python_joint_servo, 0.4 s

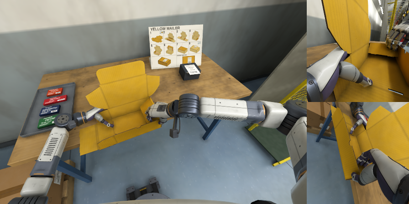R joints 68 43 -88 122 49 -49 16, 455 -29 67, 19 1 -98, 38 92 9, 32, tips 18 29 123, 21 73 125, 4 78 124, -13 81 122, -27 78 109. L joints 7 28 -1 89 103 -63 -38, 517 192 31, -1 -79 -61, -79 38 -48, 87, tips 30 4 123, 21 -99 125, 4 -98 125, -12 -98 122, -28 -97 106. Torso joints 671. Base. Head -2 49. Camera 125 -3 580, 66 -2 -75, -3 -100 0
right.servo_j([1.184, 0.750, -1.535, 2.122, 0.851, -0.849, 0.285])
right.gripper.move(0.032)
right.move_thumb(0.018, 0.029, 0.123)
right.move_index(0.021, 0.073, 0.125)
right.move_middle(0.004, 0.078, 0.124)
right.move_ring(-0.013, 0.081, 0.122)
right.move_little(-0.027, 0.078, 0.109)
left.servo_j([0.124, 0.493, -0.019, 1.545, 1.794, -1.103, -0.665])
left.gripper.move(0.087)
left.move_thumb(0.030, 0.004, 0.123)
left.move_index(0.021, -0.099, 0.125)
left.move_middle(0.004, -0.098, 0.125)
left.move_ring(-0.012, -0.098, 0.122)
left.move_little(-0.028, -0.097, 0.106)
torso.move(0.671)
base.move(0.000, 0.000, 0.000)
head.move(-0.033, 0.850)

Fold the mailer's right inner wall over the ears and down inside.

right.servo_j([1.308, 0.741, -1.621, 1.945, 1.426, -0.750, -0.298])
right.gripper.move(0.036)
right.move_thumb(0.015, 0.024, 0.124)
right.move_index(0.021, 0.074, 0.126)
right.move_middle(0.004, 0.076, 0.125)
right.move_ring(-0.012, 0.079, 0.122)
right.move_little(-0.027, 0.075, 0.109)
left.servo_j([0.115, 0.479, -0.015, 1.530, 1.795, -1.103, -0.712])
left.gripper.move(0.096)
left.move_thumb(0.013, 0.016, 0.119)
left.move_index(0.021, -0.098, 0.125)
left.move_ring(-0.012, -0.099, 0.122)
left.move_little(-0.028, -0.099, 0.105)
torso.move(0.670)
